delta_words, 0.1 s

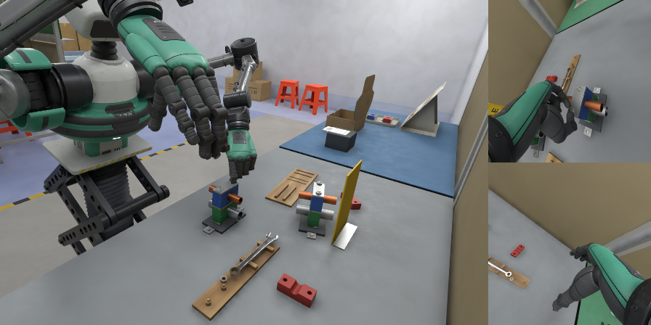R -69 122 350, 0 100 0, 82 0 -58, 96, tips 15 -12 123, 21 106 124, 4 106 125, -13 107 122, -28 104 102. L -9 369 682, 0 100 0, -14 0 99, 2, tips 17 -34 106, 19 -58 108, 6 -45 62, -10 -43 56, -22 -41 51. Base. Camera 483, 2 42 91, 100 -6 0

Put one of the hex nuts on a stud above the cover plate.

R right 0t500500500 L down 2 near 1 cw 18 close 2t501496498i501505498m500500500r500500500l501501501 B500500500
